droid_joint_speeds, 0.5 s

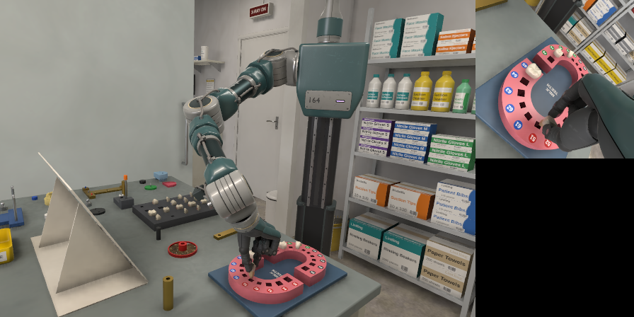R joints 61 22 -87 60 101 -91 -126, 483 -78 83, 0 0 -100, -95 32 0, 3, tips 16 34 124, 16 59 126, 7 45 63, -10 43 56, -22 42 51. Torso joints 907. Base. Camera 1081 101 459, -91 -35 -21, -36 93 4

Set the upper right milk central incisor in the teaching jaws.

[-0.06, -0.07, 0.00, -0.16, -0.03, 0.04, -0.09, 1.00, 0.000, 0.000, 0.000, 0.000, 0.000, 0.000, 0.000, 0.000, 0.000, 0.000, 0.000, 0.000, 0.000, 0.000, 0.000, 0.000, 0.000, 0.000, 0.000]
